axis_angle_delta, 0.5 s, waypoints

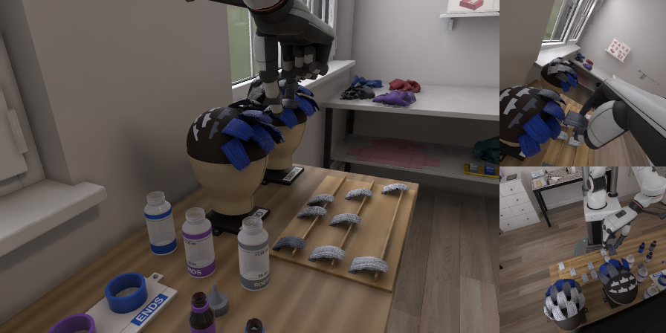R 599 18 307, 13 -18 -98, 24 -95 20, 17, tips 21 40 177, 22 94 178, 9 64 89, -15 61 80, -31 59 73. Base. Camera 189 511 449, 66 -64 -39, -71 -70 -4

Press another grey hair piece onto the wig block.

position: 8.1 4.5 0.8; rotation: -0.77 -0.62 -0.12 6.7; gripper: 0.2; thumb: 0.1 1.3 -0.3; index: 0.1 -1.3 -0.4; middle: 0.0 0.0 0.0; ring: 0.0 0.1 0.0; little: 0.1 0.0 0.0
